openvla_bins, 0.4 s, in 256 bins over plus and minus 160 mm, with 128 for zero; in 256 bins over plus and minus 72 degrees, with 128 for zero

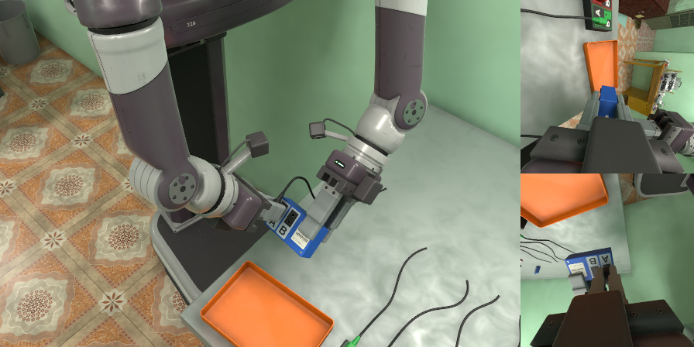R 17 54 708, 58 22 79, -62 -51 60, 10. L 85 88 701, -52 84 15, -58 -22 -79, 29. Camera 1519, 0 -65 -76

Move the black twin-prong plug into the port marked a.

134 130 138 126 134 128 0 128 128 128 128 128 128 53
